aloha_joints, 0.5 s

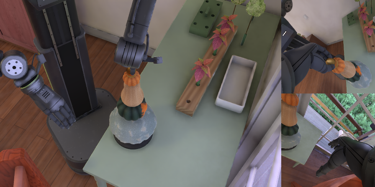R joints 98 70 -123 135 -142 47 -116, 414 -202 374, 0 1 -100, 92 39 0, 81, tips 13 -10 103, 18 89 104, 3 89 105, -11 91 102, -24 88 86. L joints 117 -2 -142 86 151 -81 -159, 420 55 418, 0 -1 -100, 89 -46 1, 19, tips 15 -23 104, 21 -55 105, 5 -56 105, -9 -36 47, -18 -36 43. Torso joints 919. Base. Camera 961 -279 1179, -48 33 -82, 56 83 0
[2.047, -0.037, -2.482, 1.495, 2.641, -1.406, -2.775, 0.24, 0.015, -0.023, 0.104, 0.021, -0.055, 0.105, 0.005, -0.056, 0.105, -0.009, -0.036, 0.047, -0.018, -0.036, 0.043, 1.704, 1.220, -2.154, 2.361, -2.486, 0.826, -2.024, 1.00, 0.013, -0.010, 0.103, 0.018, 0.089, 0.104, 0.003, 0.089, 0.105, -0.011, 0.091, 0.102, -0.024, 0.088, 0.086, 0.919, 0.000, 0.000, 0.000]

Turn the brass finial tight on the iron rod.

[2.050, -0.049, -2.483, 1.492, 2.643, -1.410, -2.776, 0.05, 0.011, -0.032, 0.102, 0.020, -0.051, 0.104, 0.005, -0.051, 0.104, -0.008, -0.036, 0.047, -0.018, -0.036, 0.043, 1.703, 1.224, -2.154, 2.362, -2.488, 0.824, -2.025, 1.00, 0.013, -0.011, 0.103, 0.018, 0.090, 0.104, 0.003, 0.090, 0.105, -0.011, 0.091, 0.102, -0.023, 0.088, 0.085, 0.919, 0.000, 0.000, 0.000]
